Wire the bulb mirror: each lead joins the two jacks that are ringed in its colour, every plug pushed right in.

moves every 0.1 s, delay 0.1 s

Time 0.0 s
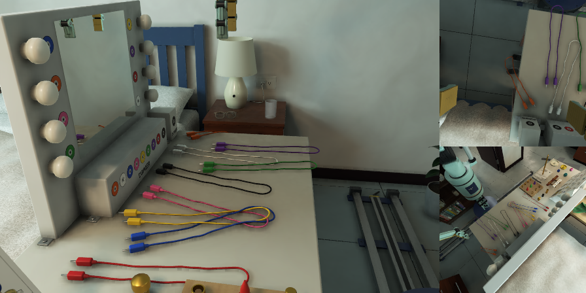C524 R506537555500600500482500402176e591395496

hold
R500498500
R500494500e500494500
R500488500e500487500
R500482500e500481500
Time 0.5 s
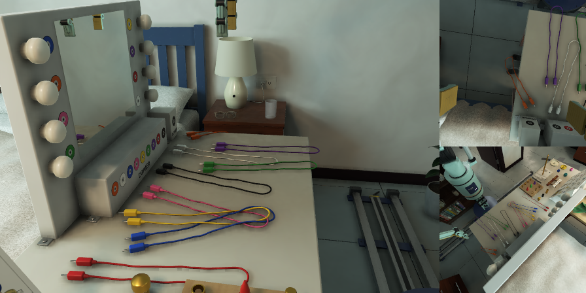C524 R505534555500600500482500402176e591392496

R500477500e501479500
R500474500e502478499
R500477500e501479499
R500480500e500480500
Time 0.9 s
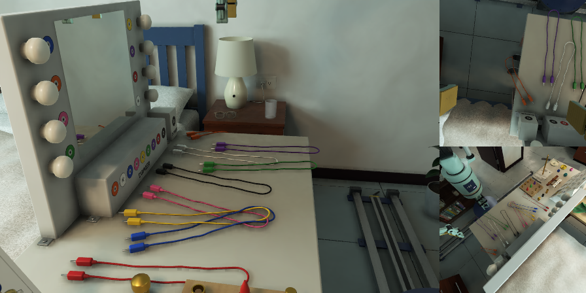C524 R506523555500600500482500402176e591383496

R500481500e500480500
R500479500e500480500
R500479500e500480500
R500481500e499481500
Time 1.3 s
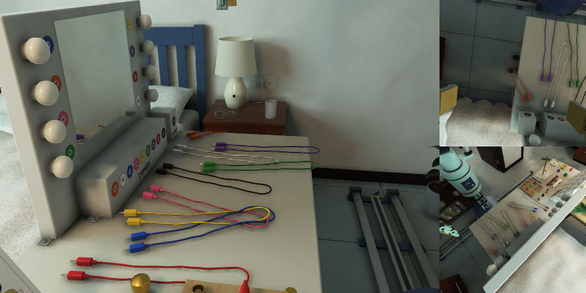C524 R506514555500600500482500402176e591374496

R500482500e499481500
R500481500e500480500
R500479500e500480500
R500480500e500480500
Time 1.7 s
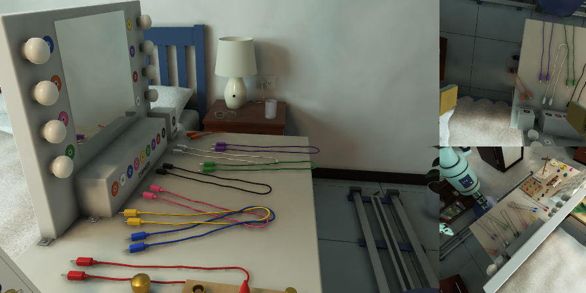C524 R506506555500600500482500402176e591365496

R500481500e499480500
R500481500e499480500
R500481500e499480501
R500485500e498481501
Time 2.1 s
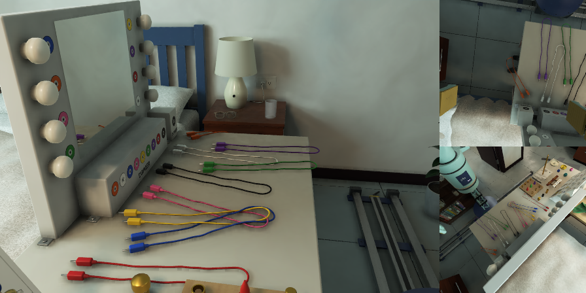C524 R506497555500600500482500402176e591356496

R500491500e498487501
R500497500
hold
hold
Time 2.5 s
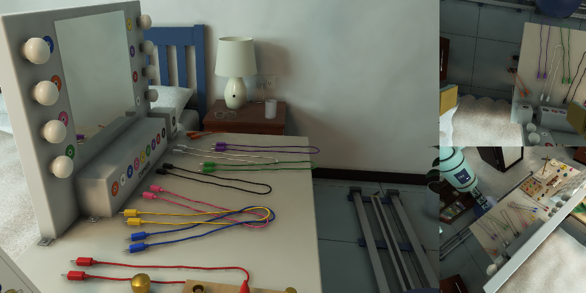C524 R506495555500600500482500402176e591353497

hold
hold
R498505496501500501460
R497513491502500503460
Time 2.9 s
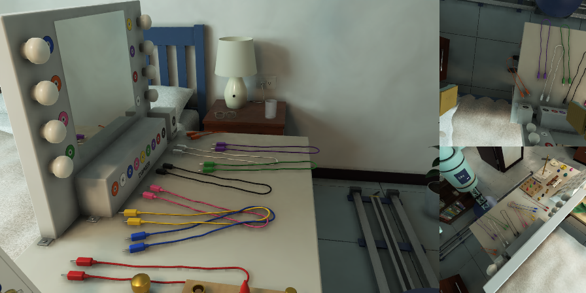C524 R505496555499600500482500402174e591353496

R493524483504501506460
R490532477505501509460
R489539471505501511460
R488542469505501511460
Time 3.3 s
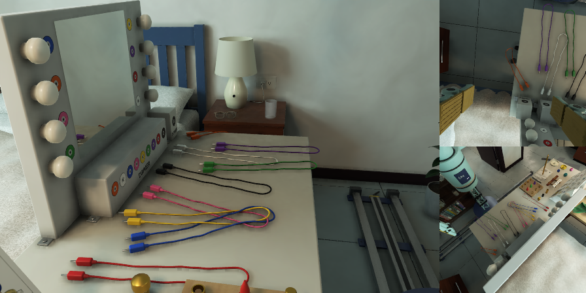C524 R501510545488599507480504402119e589352491

R488543469505501512460
R487544468505502512460
R488543469504502512460
R487544470503501513460
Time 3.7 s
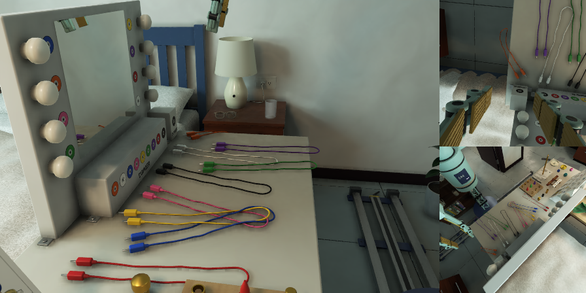C524 R496529531473595515477508403061e582355486

R487546472503501513460
R487546473503501512500
R485547472502501512500
R483547471501500512500
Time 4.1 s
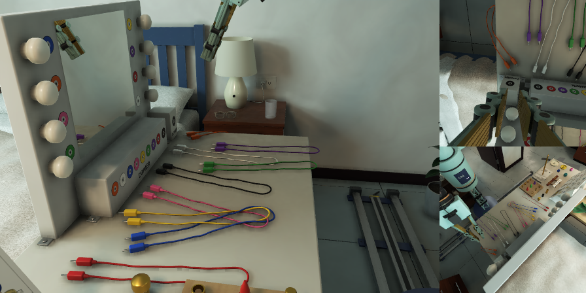C524 R490549520457588520473508404021e568366485

R485548474501501513500
R485548477501501513500
R486547479501501513500
R486545481501500513500
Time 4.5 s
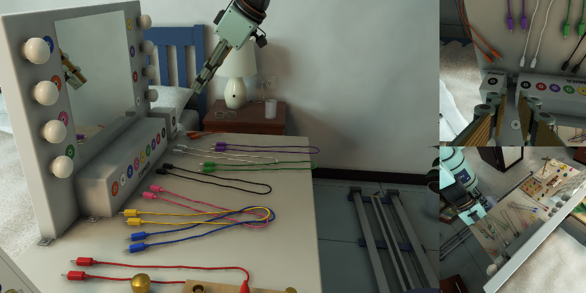C524 R483570510442578523470506405021e549387485

R486543483500500513500
R487542484500500513500
R490535487500500511500
R493524491500500508500
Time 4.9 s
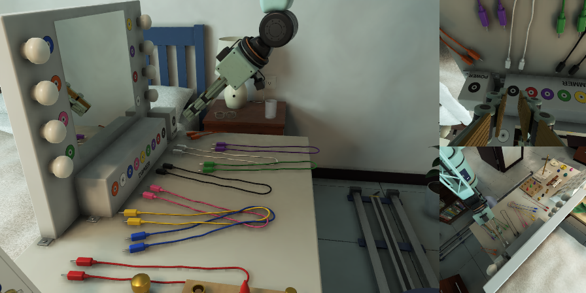C524 R478587504430567525468502405021e534412484

R496513494500500505500
hold
R499501499
hold
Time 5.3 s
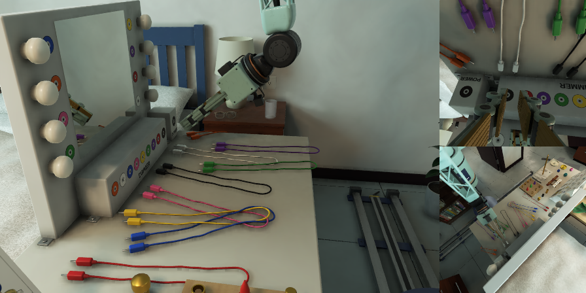C524 R477590503427564525468500405021e530419484

hold
R498504500
R496508501
R491516503
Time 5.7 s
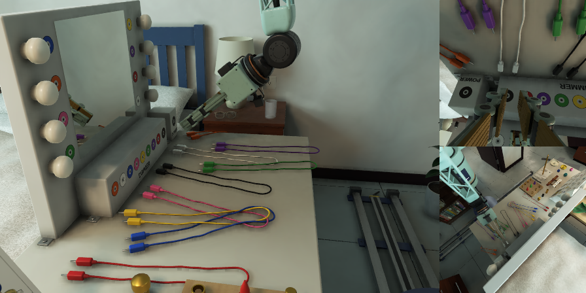C524 R476593503427564525468500405021e530420484

R486524505
R484528505
R487528504500501500500
R492524503
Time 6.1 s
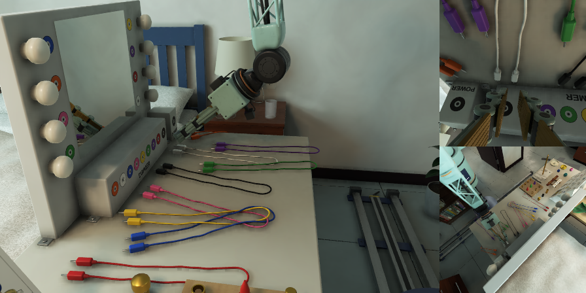C524 R470604505428564525468500405021e526432485

R496520501
R499515500
R500510500
R501506500
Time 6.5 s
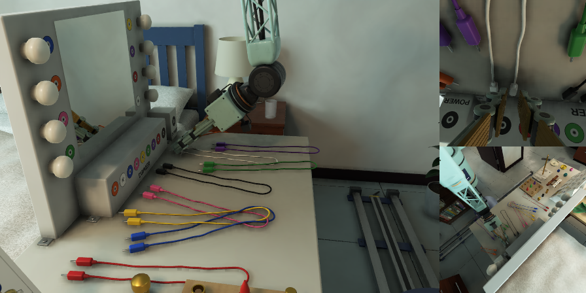C524 R469611505428564525467500406021e524439486

R501503500
R500501500
R500501500500500500479
hold
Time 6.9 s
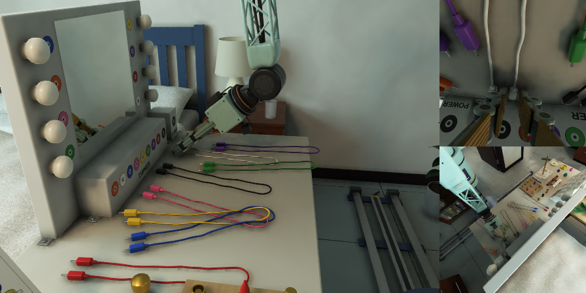C524 R469612505428564525467500406021e524440486

hold
hold
hold
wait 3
R501493500
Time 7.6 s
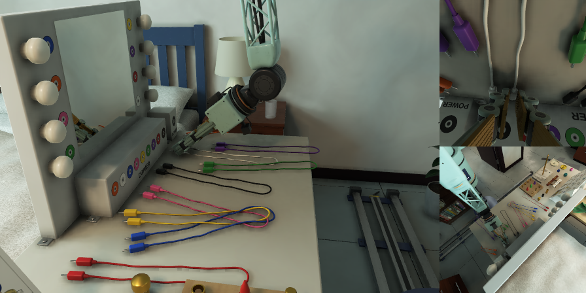C524 R469612505428564525467500406012e524440486

R502484499
R505473495
R508466490
R513465478500499499500
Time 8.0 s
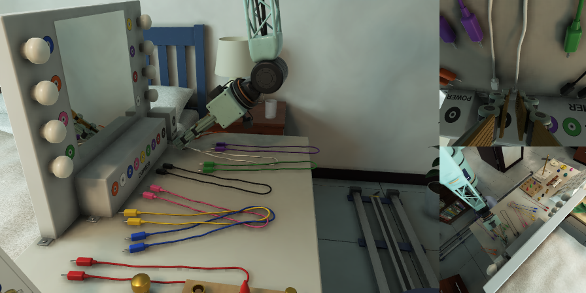C524 R470603504427564525467500405012e526429484

R515469466500498500500
R512477455500497500500
R507484448500497500500
R499492445500497500500
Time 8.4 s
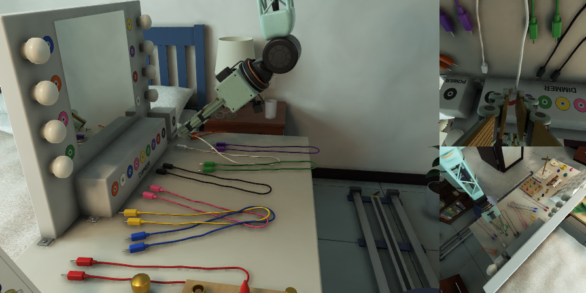C524 R476591488427565523471500404012e527418468

R492498444500496500500
R490500444500496500500
R490500444500496501500
R489500444500496501500
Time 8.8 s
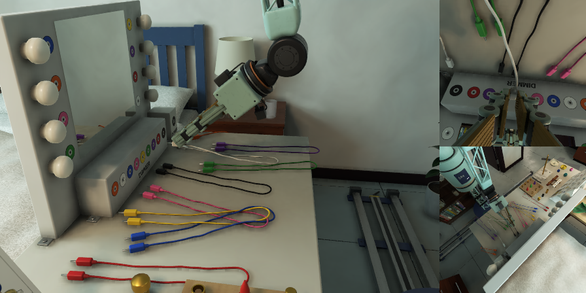C524 R473589463426564519475500403012e524418445

R486501446500496500500
R478502453499496500500
R470506461499497500500
R470514476
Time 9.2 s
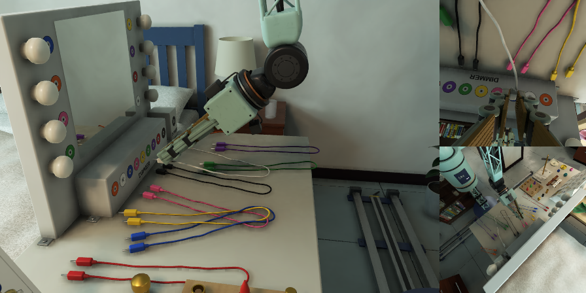C524 R465590441425564516480500402012e524419426

R476518489
R484518498
R490515501
R496508502500499500500
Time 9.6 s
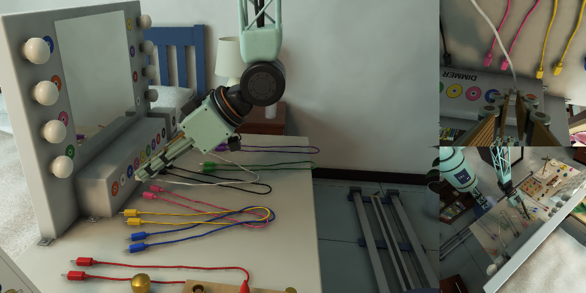C524 R455598436425564515481500402012e521426424

hold
hold
hold
hold
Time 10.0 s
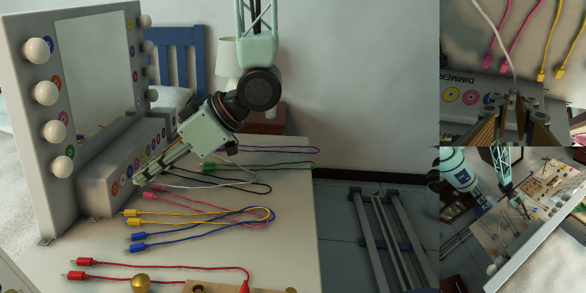C524 R455599437425564515481500402012e521427425

hold
R498500501
R496500501
R495499501
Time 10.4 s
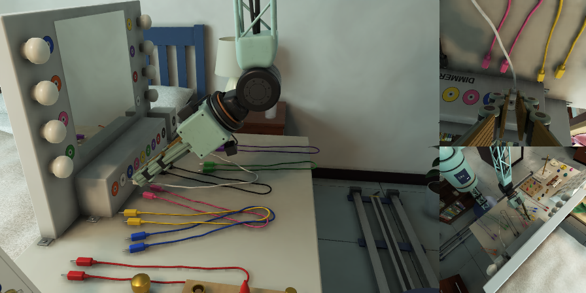C524 R454599437425564515481500402012e521427425

R494499501
R494499502
R495500502
R495500501
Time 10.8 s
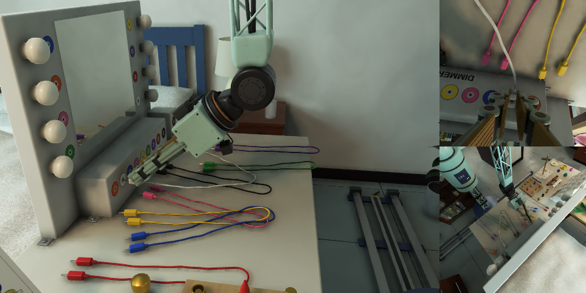C524 R451599438425564515481500402012e521427426

R495500501
R495500501
R494500501
R493500501
